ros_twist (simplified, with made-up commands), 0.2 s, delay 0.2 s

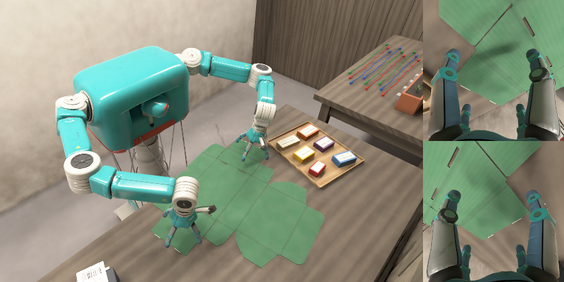R 551 -203 837, -17 -4 -98, 21 -98 0, 126, tips 0 -73 123, 72 0 123, 0 72 123, -72 0 123. L 460 252 826, -17 -4 -99, 21 -98 1, 126, tips 0 73 123, 73 0 123, 0 -73 123, -73 0 123. Base. Camera 992 -467 1676, -55 50 -67, 69 73 -2

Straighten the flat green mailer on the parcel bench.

right_twist: {linear: {x: -0.003, y: 0.000, z: -0.057}, angular: {x: 0.03, y: -0.02, z: -0.04}}
right_gripper: {position: 0.126}
right_thumb: {thumb_x: 0.000, thumb_y: 0.000, thumb_z: 0.000}
right_index: {index_x: 0.000, index_y: 0.000, index_z: 0.000}
right_middle: {middle_x: 0.000, middle_y: 0.000, middle_z: 0.000}
right_ring: {ring_x: 0.000, ring_y: 0.000, ring_z: 0.000}
left_twist: {linear: {x: 0.001, y: 0.000, z: -0.008}, angular: {x: 0.00, y: 0.00, z: 0.00}}
left_gripper: {position: 0.126}
left_thumb: {thumb_x: 0.000, thumb_y: 0.000, thumb_z: 0.000}
left_index: {index_x: 0.000, index_y: 0.000, index_z: 0.000}
left_middle: {middle_x: 0.000, middle_y: 0.000, middle_z: 0.000}
left_ring: {ring_x: 0.000, ring_y: 0.000, ring_z: 0.000}
cmd_vel: {linear: {x: 0.000, y: 0.000}, angular: {z: 0.00}}
